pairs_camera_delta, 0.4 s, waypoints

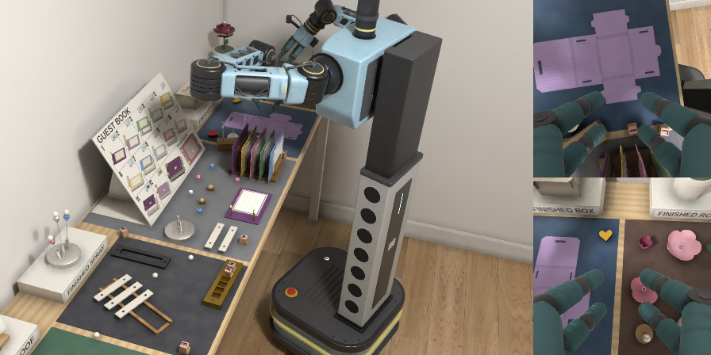R 72 -446 2210, -59 56 57, 23 -56 79, 33, tips 19 -24 131, 19 24 131, -19 24 131, -19 -24 131. L 7 -249 2010, 11 57 81, 90 29 -32, 34, tips 19 25 131, 19 -25 131, -19 -25 131, -19 24 131. Base. Camera 1147, 4 -80 -59

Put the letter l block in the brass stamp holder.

R: position x=+0 y=+0 z=+1 grip=-1 thumb thumb_x=+0 thumb_y=+0 thumb_z=+0 index index_x=+0 index_y=+0 index_z=+0 middle middle_x=+0 middle_y=+0 middle_z=+0 ring ring_x=+0 ring_y=+0 ring_z=+0 | L: position x=+71 y=+117 z=+17 rotation rx=-19.7 ry=+0.0 rz=+13.8 grip=+1 thumb thumb_x=+0 thumb_y=+0 thumb_z=+0 index index_x=+0 index_y=+0 index_z=+0 middle middle_x=+0 middle_y=+1 middle_z=+0 ring ring_x=+0 ring_y=+0 ring_z=+0 | base forward=+0 left=+0 turn_left=+0.0
